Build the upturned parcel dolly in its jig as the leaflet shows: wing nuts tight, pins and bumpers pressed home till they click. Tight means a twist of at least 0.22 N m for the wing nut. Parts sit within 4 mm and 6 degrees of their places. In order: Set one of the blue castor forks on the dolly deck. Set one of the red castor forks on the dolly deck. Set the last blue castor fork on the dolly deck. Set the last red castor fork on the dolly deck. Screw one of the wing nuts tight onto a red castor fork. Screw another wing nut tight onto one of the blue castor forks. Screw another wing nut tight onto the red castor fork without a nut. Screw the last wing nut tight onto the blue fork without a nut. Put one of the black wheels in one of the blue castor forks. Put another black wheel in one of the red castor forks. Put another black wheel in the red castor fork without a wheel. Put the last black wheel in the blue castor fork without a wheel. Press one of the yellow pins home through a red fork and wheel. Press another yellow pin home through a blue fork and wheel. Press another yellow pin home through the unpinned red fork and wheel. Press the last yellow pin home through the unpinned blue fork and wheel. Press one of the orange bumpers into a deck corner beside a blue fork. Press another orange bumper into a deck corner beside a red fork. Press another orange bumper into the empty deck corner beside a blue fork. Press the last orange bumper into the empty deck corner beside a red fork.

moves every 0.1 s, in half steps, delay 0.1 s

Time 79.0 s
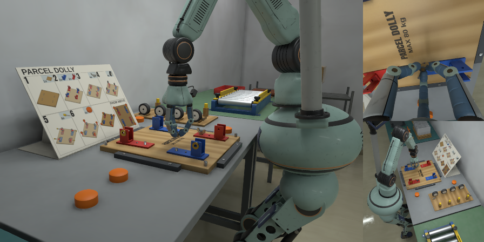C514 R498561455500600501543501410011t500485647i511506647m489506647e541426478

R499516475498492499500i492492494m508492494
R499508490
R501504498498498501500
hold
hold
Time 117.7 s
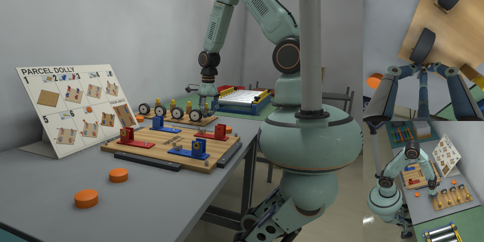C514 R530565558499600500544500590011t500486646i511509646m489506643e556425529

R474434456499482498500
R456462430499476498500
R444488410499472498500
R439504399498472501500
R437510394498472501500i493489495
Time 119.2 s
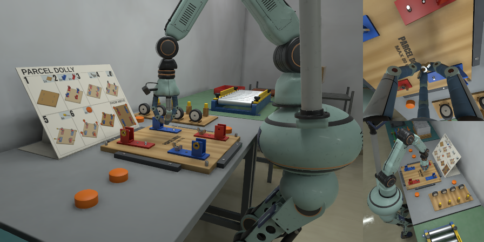C514 R486558483500600501471499596011t500486646i512508646m489506644e539427492

R446522410498474501500
R457522432498478501500
R472520454498484501500
R484518475498492501500
R493510492
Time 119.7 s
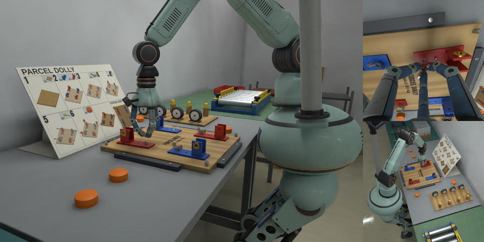C514 R473563461500600501451500587011t500486646i512507646m489506644e529437481

R499504498499500502500
hold
hold
hold
R500500500500498500500
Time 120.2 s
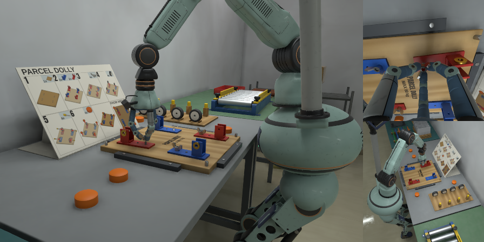C514 R472565460499600500450500587011t500486646i512507646m489506644e529438480

R501500502498496501500
R501500504495492504500i493489495m500497499
R501500504495490504500
R501500504495490504500
R501500504495490504500
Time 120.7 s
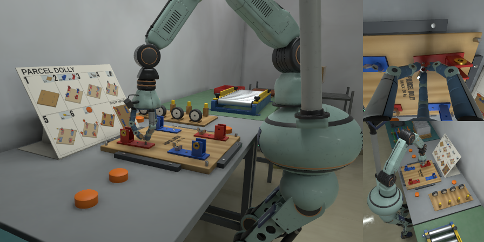C514 R473565461498600497445501584012t500486646i512507646m489506643e529437481

R501502504495490506500
R502506501497494503500
R500508500
R500512500
R500512500
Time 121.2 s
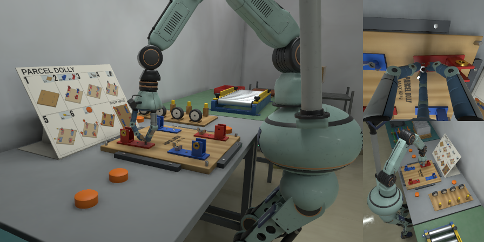C514 R473566461495600493440502580012t500486646i512507646m489506643e529437483

R500512500
R500510500
R500506500
R500500500
hold
hold
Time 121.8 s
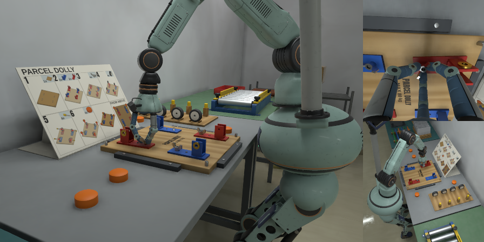C514 R473568461495600493440503580011t500486646i512507646m489506643e528438482

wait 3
R502500499500538500500
R502502499500578500500t500509496m499498500
R502502499500592500500
R501502498500592500500
R499502498500594500500
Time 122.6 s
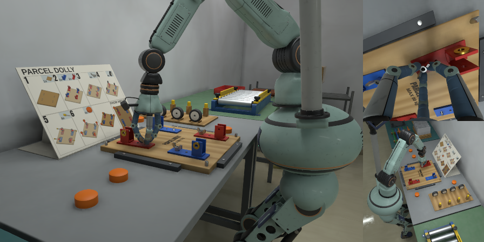C514 R473568461493600496482503598012t500485646i512506646m489506643e529438482

R499502498500594500500
R499502498500594500500
R499500498499586498500t500508497i495493496
R498496501497554490500t500503499i498498499m500499500
R497492503495520485500t500499500i501500500m499500500
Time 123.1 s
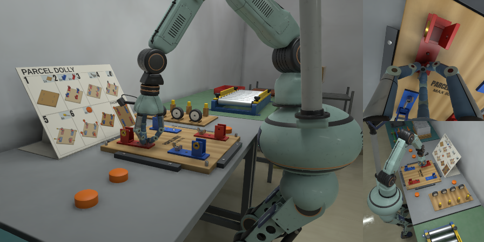C514 R473568461493600502563503578012t500485646i512506646m488506644e529438479

R495490506497504488500t500497500i503501500m497502500
R497490509t500496499i505502500m496503500
R498492515t500485499i516509500m485509502
R498494521t500486499i513508500m488507502
R497496526t500491500i509506500
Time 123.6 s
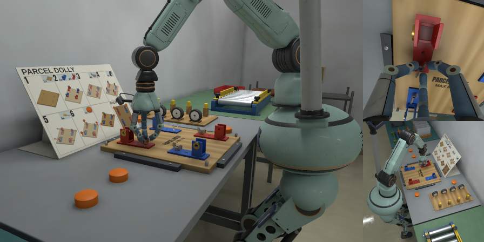C514 R473566463500600500570499572026t500478646i518510646m483509644e528439481

R503498530m497502501
R519500534
R533500532m499501501
R540500515t500502500
R541498498
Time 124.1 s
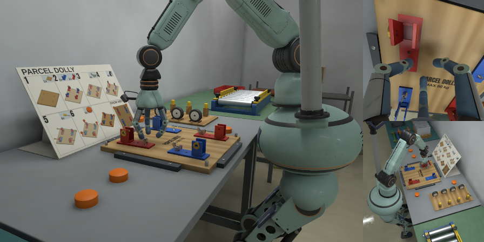C514 R476565471500600500569500572047t500466647i527515647m474515646e530436485

R516488483t500504499
R488482474t500504499
R484496459
R490516453
R482518474t500499501
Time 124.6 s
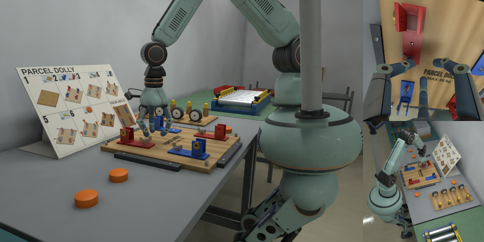C514 R479563466500600501570499572045t500471646i527515647m473515647e532434483

R471506507
R476500530498500501500t500499500
R487500539t500499500
R506500540
R525500534
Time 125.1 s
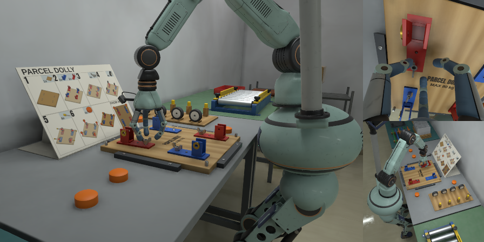C514 R474566467501600500569500572047t500467647i527515647m473515647e528438484

R540500515t500503499
R541498496t500504499
R516488483t500505499
R488480472t500504499
R484496459t500502499
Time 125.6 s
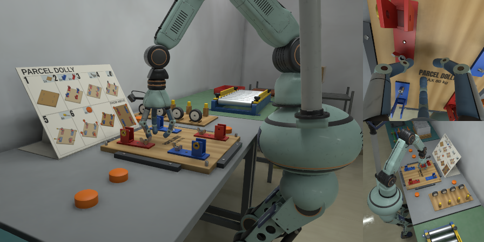C514 R480565470500600500570500572046t500470646i527516647m473515647e532434485

R490516453t500499500
R482516476t500498500
R471506507t500498501
R475502528
R485500540
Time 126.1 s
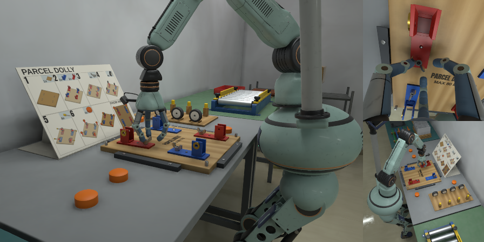C514 R475566463501600500569499572045t500470646i527516647m473515647e529437482

R506500540
R527500534
R540500515
R541498496
R516486483t500504499
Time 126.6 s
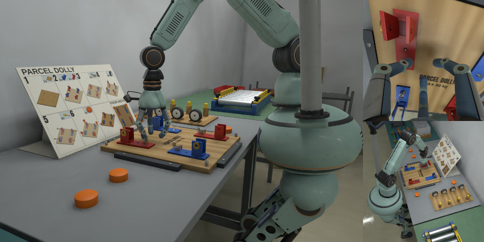C514 R478566471500600500570500572048t500466647i527516647m473515647e531435486

R488480474
R484496459t500502499
R490516453t500499500
R482516476
R471508507
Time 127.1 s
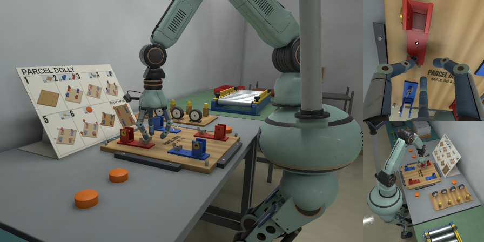C514 R478565463500600500569500572045t500471646i527516647m473515647e531436482

R475502528t500499500
R485500540
R506500542
R525500534
R540498515
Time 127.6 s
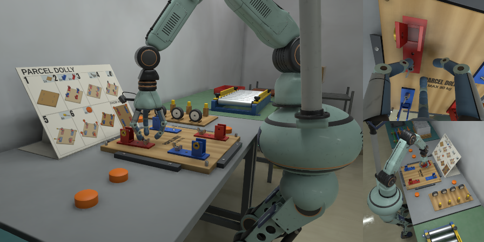C514 R474566469500600500569500572047t500467647i527516647m473515647e529437485

R541496496t500504500
R516488483
R488482474
R484496459
R492516452t500499500
